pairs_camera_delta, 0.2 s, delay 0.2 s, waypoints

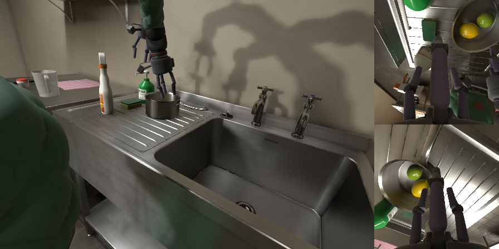R -87 -139 776, 14 87 48, 40 40 -83, 48. L -211 -317 854, -25 88 41, 96 27 3, 73. Camera 610, 8 -91 -41

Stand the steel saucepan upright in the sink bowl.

R: position x=-1 y=+1 z=+6 rotation rx=+0.2 ry=-0.4 rz=-0.2 | L: position x=+0 y=+0 z=-1 rotation rx=+0.3 ry=+0.1 rz=+0.0
